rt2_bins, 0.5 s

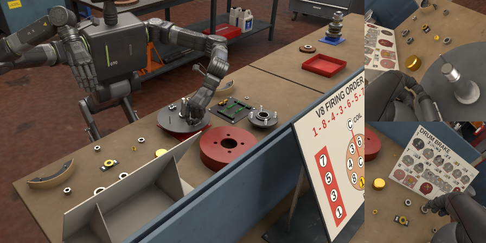R 417 -260 1112, -1 0 -100, 100 -3 -1, 96, tips 15 -12 123, 21 106 124, 4 106 125, -13 107 122, -28 104 102. L 574 88 893, -1 -1 -100, -17 99 -1, 38, tips 15 -10 124, 16 -82 126, 6 -45 63, -10 -43 56, -22 -42 51. Base. Camera 1436 -537 1639, -68 44 -58, 56 83 -3

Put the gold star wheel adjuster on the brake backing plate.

0 128 128 128 128 128 128 0 128 128 128 128 128 128 128 128 128 128 128 128 128 128 128 128 128 129 128 128 128 138 128 132 128 128 124 128 128 128 132 128 130 132 128 129 130 128 128 128
